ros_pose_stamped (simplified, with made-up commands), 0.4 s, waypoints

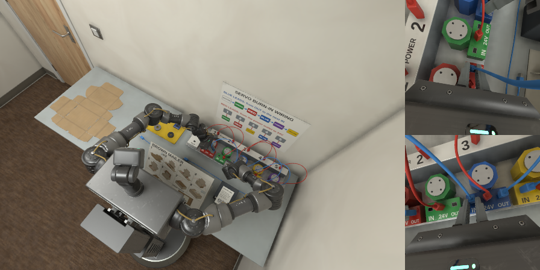R 557 -286 62, 60 0 -80, -1 -100 0, 14. L 569 -117 66, 1 -58 -82, -100 0 -1, 14. Base. Camera -38 -296 1404, 44 20 -88, 51 -86 6
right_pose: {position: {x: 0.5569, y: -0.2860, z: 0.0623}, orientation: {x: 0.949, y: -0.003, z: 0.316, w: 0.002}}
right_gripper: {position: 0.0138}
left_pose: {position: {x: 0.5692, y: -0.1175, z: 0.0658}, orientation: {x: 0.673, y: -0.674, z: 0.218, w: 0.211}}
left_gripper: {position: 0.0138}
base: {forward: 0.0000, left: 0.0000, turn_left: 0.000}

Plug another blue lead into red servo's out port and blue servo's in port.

right_pose: {position: {x: 0.5578, y: -0.2854, z: 0.0642}, orientation: {x: 0.951, y: -0.001, z: 0.309, w: 0.000}}
right_gripper: {position: 0.0000}
left_pose: {position: {x: 0.5688, y: -0.1184, z: 0.0676}, orientation: {x: 0.675, y: -0.673, z: 0.215, w: 0.211}}
left_gripper: {position: 0.0000}
